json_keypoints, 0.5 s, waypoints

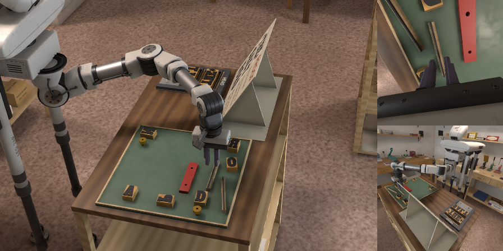R 836 -115 71, 1 -1 -100, -100 -2 -1, 18. Base. Camera 1180 -1363 1226, -25 75 -61, 96 28 -5
{"arm": {"points": [835.5, -113.8, 191.2, 855.1, -114.2, 71.3, 817.2, -115.0, 71.1]}, "base": [0.0, 0.0, 0.000]}

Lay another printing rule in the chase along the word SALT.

{"arm": {"points": [836.6, -114.3, 186.4, 856.8, -114.9, 66.6, 818.9, -115.7, 66.2]}}
